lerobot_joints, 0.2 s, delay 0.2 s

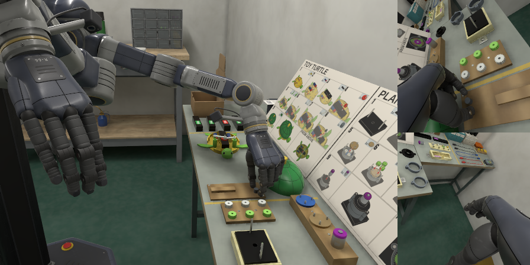R joints -31 81 55 106 -65 -97 -35, 494 -316 245, 0 0 -100, 89 -45 0, 96, tips 15 -12 123, 21 106 124, 4 106 125, -13 107 122, -28 104 102. L joints 9 75 -72 29 91 -55 -42, 701 65 20, 0 0 -100, -62 79 0, 12, tips 15 -27 125, 16 -66 125, 6 -43 74, -10 -40 66, -22 -39 59. Torso joints 495. Camera 755 -599 436, -28 88 -38, 95 32 3
{"right_j1.pos": -31.5, "right_j2.pos": 81.0, "right_j3.pos": 55.0, "right_j4.pos": 105.5, "right_j5.pos": -64.9, "right_j6.pos": -96.9, "right_j7.pos": -34.7, "right_grip.pos": 100, "right_thumb_x.pos": 15.0, "right_thumb_y.pos": -12.0, "right_thumb_z.pos": 123.1, "right_index_x.pos": 21.1, "right_index_y.pos": 105.6, "right_index_z.pos": 124.2, "right_middle_x.pos": 4.0, "right_middle_y.pos": 106.3, "right_middle_z.pos": 125.3, "right_ring_x.pos": -12.5, "right_ring_y.pos": 106.7, "right_ring_z.pos": 121.6, "right_little_x.pos": -28.1, "right_little_y.pos": 104.4, "right_little_z.pos": 102.2, "left_j1.pos": 9.2, "left_j2.pos": 74.5, "left_j3.pos": -72.2, "left_j4.pos": 28.9, "left_j5.pos": 90.9, "left_j6.pos": -55.0, "left_j7.pos": -42.2, "left_grip.pos": 13, "left_thumb_x.pos": 15.2, "left_thumb_y.pos": -27.4, "left_thumb_z.pos": 124.8, "left_index_x.pos": 15.6, "left_index_y.pos": -65.6, "left_index_z.pos": 125.2, "left_middle_x.pos": 6.3, "left_middle_y.pos": -43.3, "left_middle_z.pos": 74.1, "left_ring_x.pos": -9.5, "left_ring_y.pos": -40.1, "left_ring_z.pos": 65.5, "left_little_x.pos": -21.7, "left_little_y.pos": -38.9, "left_little_z.pos": 59.4, "t1.pos": 494.7}

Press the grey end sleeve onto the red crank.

{"right_j1.pos": -31.5, "right_j2.pos": 81.0, "right_j3.pos": 55.0, "right_j4.pos": 105.5, "right_j5.pos": -64.9, "right_j6.pos": -96.9, "right_j7.pos": -34.7, "right_grip.pos": 100, "right_thumb_x.pos": 14.9, "right_thumb_y.pos": -12.0, "right_thumb_z.pos": 123.1, "right_index_x.pos": 21.1, "right_index_y.pos": 105.6, "right_index_z.pos": 124.3, "right_middle_x.pos": 3.9, "right_middle_y.pos": 106.3, "right_middle_z.pos": 125.3, "right_ring_x.pos": -12.6, "right_ring_y.pos": 106.7, "right_ring_z.pos": 121.6, "right_little_x.pos": -28.2, "right_little_y.pos": 104.3, "right_little_z.pos": 102.2, "left_j1.pos": 9.2, "left_j2.pos": 74.5, "left_j3.pos": -72.2, "left_j4.pos": 28.9, "left_j5.pos": 90.9, "left_j6.pos": -55.0, "left_j7.pos": -42.2, "left_grip.pos": 2, "left_thumb_x.pos": 15.2, "left_thumb_y.pos": -34.4, "left_thumb_z.pos": 123.8, "left_index_x.pos": 15.6, "left_index_y.pos": -58.9, "left_index_z.pos": 125.4, "left_middle_x.pos": 6.2, "left_middle_y.pos": -43.3, "left_middle_z.pos": 74.1, "left_ring_x.pos": -9.5, "left_ring_y.pos": -40.1, "left_ring_z.pos": 65.6, "left_little_x.pos": -21.5, "left_little_y.pos": -38.9, "left_little_z.pos": 59.5, "t1.pos": 494.7}
